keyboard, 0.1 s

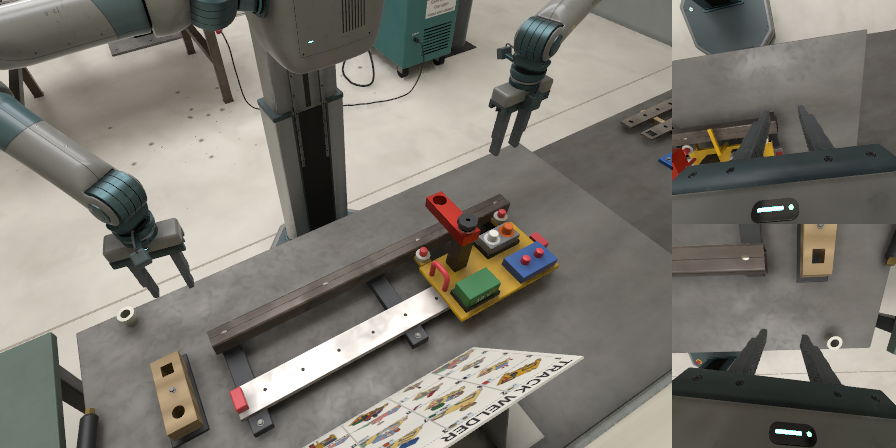R -377 718 469, 0 100 0, -95 0 -31, 59. L 374 657 803, 0 100 0, 88 0 47, 50. Base. Camera 835, -4 76 65, 100 5 0

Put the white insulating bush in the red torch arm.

R> a23 f6 s3
